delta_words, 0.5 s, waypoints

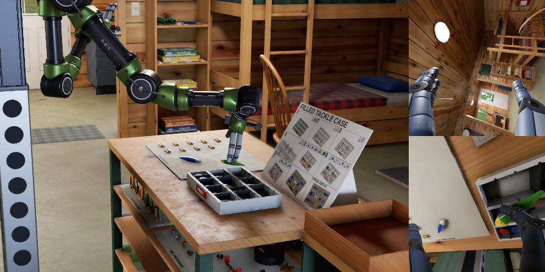R 97 619 2086, -21 97 14, 7 16 -98, 126, tips 0 -104 126, 12 49 146, -12 76 146. L -405 240 2920, 35 -29 89, 10 96 27, 126, tips 0 75 145, 12 -74 147, -12 -74 147. Base. Camera 718, 0 26 97, 100 -1 0

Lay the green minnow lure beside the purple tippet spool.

R right 64 down 16 away 2 tipaway 1 cw 35 tipleft 1 close 1t500500500i500505500m500495502 L left 1i500500500m500500500 B500500500
